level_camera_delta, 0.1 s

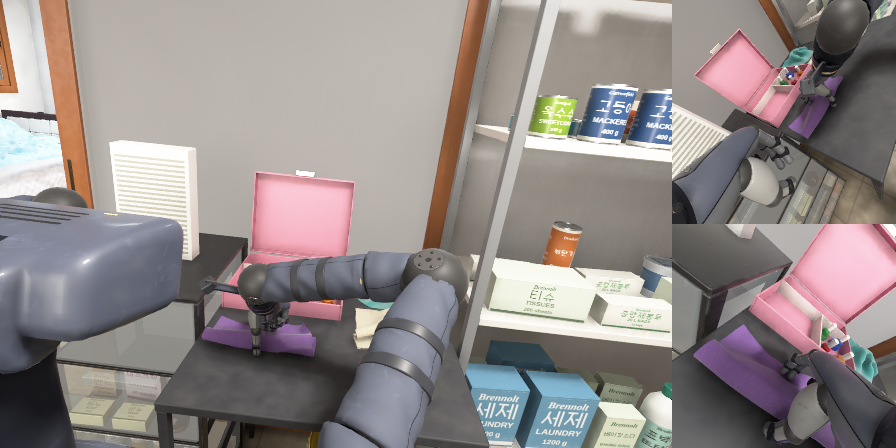R -117 529 701, 0 100 0, 7 0 100, 71, tips 15 4 124, 24 90 126, 6 89 126, -10 40 66, -21 39 60. L -334 403 621, 0 100 0, -56 0 -83, 16, tips 15 -31 124, 24 -62 125, 7 -62 125, -10 -40 66, -21 -39 60. Base. Camera 545, 3 33 94, 100 -9 0

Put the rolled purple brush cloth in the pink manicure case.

R500500500500500500492t500504500i500497500m500496500r500500500l500500500 L500500500500500500499t500501500m500500501r500500500l500500500
